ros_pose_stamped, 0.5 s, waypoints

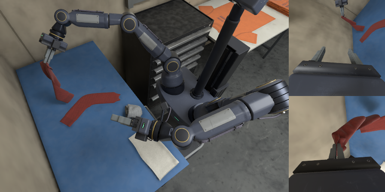R 679 -439 1213, 72 34 -60, -67 15 -72, 3. L 541 67 1277, 58 -80 -17, -37 -7 -93, 76. Base. Camera 625 331 1836, -32 -45 -83, -84 55 2
right_pose: {position: {x: 0.6789, y: -0.4391, z: 1.2128}, orientation: {x: -0.635, y: 0.631, z: -0.151, w: 0.420}}
right_gripper: {position: 0.0031}
left_pose: {position: {x: 0.5407, y: 0.0667, z: 1.2768}, orientation: {x: -0.359, y: 0.675, z: -0.638, w: 0.092}}
left_gripper: {position: 0.0760}
base: {forward: 0.0000, left: 0.0000, turn_left: 0.000}

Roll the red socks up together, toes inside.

right_pose: {position: {x: 0.7186, y: -0.3488, z: 1.1735}, orientation: {x: -0.689, y: 0.562, z: -0.139, w: 0.437}}
right_gripper: {position: 0.0007}
left_pose: {position: {x: 0.5355, y: 0.0577, z: 1.2737}, orientation: {x: -0.581, y: 0.364, z: -0.674, w: -0.273}}
